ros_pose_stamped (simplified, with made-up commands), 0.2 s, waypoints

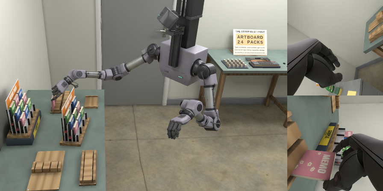R 685 -607 118, 62 -49 -61, 67 73 10, 46, tips 14 5 124, 24 89 125, 5 44 69, -11 40 61, -27 38 56. L 539 355 228, 55 22 -80, -83 24 -50, 14, tips 15 -32 124, 22 -62 125, 5 -61 125, -12 -62 122, -31 -63 110. Base. Camera 1601 1038 1189, -66 -56 -50, -68 73 6
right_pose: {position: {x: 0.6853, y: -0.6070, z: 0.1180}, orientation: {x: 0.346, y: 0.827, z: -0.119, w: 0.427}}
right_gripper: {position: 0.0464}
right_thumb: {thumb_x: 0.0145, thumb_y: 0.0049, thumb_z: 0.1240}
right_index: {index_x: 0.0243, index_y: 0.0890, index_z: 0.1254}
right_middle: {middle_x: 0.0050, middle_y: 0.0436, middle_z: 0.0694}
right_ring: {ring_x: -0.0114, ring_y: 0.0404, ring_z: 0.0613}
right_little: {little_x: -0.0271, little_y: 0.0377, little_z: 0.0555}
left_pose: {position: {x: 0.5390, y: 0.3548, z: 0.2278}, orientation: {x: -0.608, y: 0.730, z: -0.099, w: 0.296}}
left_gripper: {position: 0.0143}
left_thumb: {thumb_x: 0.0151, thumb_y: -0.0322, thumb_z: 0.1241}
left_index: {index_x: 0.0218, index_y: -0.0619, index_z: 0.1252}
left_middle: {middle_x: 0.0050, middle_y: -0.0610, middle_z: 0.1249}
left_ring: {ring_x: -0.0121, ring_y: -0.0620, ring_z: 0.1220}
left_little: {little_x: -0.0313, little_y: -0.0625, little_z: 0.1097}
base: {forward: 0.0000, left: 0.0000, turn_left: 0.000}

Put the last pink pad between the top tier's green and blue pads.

right_pose: {position: {x: 0.6854, y: -0.6070, z: 0.1196}, orientation: {x: 0.346, y: 0.827, z: -0.119, w: 0.427}}
right_gripper: {position: 0.0328}
right_thumb: {thumb_x: 0.0151, thumb_y: 0.0136, thumb_z: 0.1241}
right_index: {index_x: 0.0235, index_y: 0.0823, index_z: 0.1255}
right_middle: {middle_x: 0.0050, middle_y: 0.0436, middle_z: 0.0670}
right_ring: {ring_x: -0.0114, ring_y: 0.0404, ring_z: 0.0597}
right_little: {little_x: -0.0271, little_y: 0.0377, little_z: 0.0547}
left_pose: {position: {x: 0.5390, y: 0.3547, z: 0.2278}, orientation: {x: -0.609, y: 0.730, z: -0.099, w: 0.295}}
left_gripper: {position: 0.0146}
left_index: {index_x: 0.0221, index_y: -0.0625, index_z: 0.1253}
left_ring: {ring_x: -0.0123, ring_y: -0.0621, ring_z: 0.1220}
left_little: {little_x: -0.0313, little_y: -0.0620, little_z: 0.1092}
base: {forward: 0.0000, left: 0.0001, turn_left: 0.000}
